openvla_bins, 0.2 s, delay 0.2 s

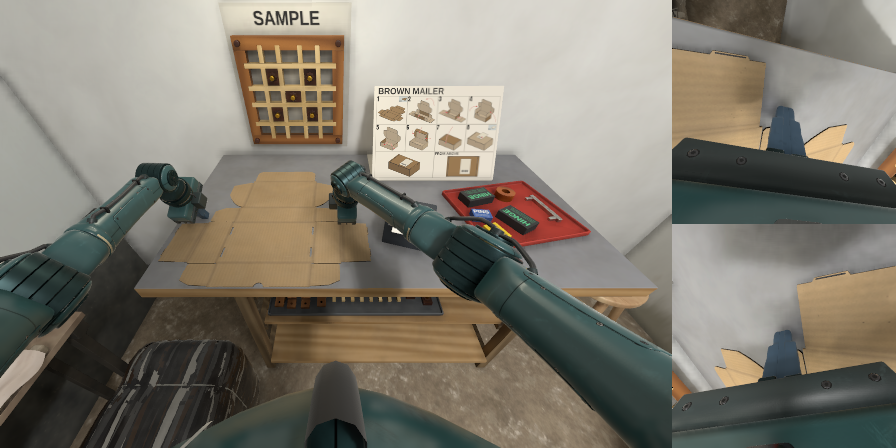R 28 -25 753, 1 34 94, -1 94 -34, 0. L -382 -27 756, 0 34 94, 1 -94 34, 0. Base. Head 0 42. Camera 1350, 0 -74 -67

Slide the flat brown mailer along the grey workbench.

127 139 115 128 128 128 0 128 139 114 128 128 128 0 128 128 128 128 128
